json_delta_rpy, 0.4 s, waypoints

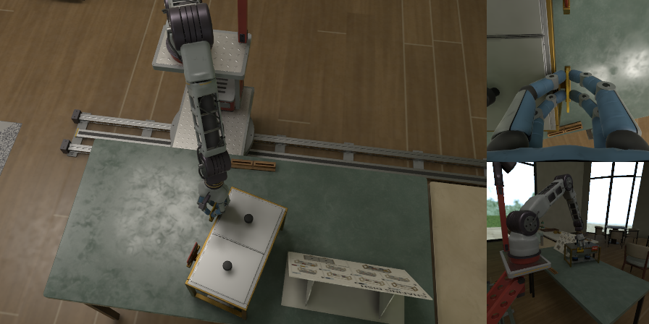R 742 188 216, 20 -5 -98, -25 -97 0, 2, tips 18 -9 147, 18 9 147, -18 8 146, -18 -10 146. Base. Camera 1263 372 1607, -45 -7 -89, -15 99 0

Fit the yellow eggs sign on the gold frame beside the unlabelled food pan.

{"arm": {"rotation": {"roll": 0.0, "pitch": 0.1, "yaw": 0.0}, "grip": 0.10, "thumb": {"thumb_x": 0.0, "thumb_y": -5.8, "thumb_z": -0.3}, "index": {"index_x": 0.0, "index_y": 6.1, "index_z": -0.5}, "middle": {"middle_x": 0.0, "middle_y": 5.9, "middle_z": -0.1}, "ring": {"ring_x": 0.0, "ring_y": -5.9, "ring_z": -0.3}}, "base": {"forward": 0.0, "left": 0.5, "turn_left": 0.0}}
